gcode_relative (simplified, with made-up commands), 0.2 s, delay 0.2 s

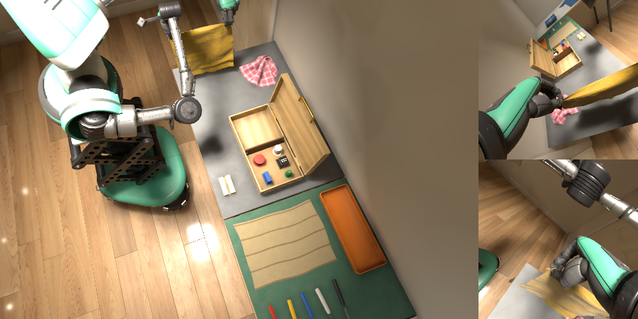R 372 141 278, 2 0 -100, -6 100 0, 0, tips 15 32 123, 22 43 123, 6 42 123, -10 43 56, -22 42 51. L 608 137 277, 0 0 -100, -10 99 0, 0, tips 17 -56 122, 24 -68 125, 6 -63 124, -10 -43 56, -22 -41 51. Base. Camera 311 -826 1230, 13 35 -93, 94 -34 0

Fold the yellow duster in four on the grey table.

T1 G91 G1 X-0.3 Y-0.2 Z-0.1
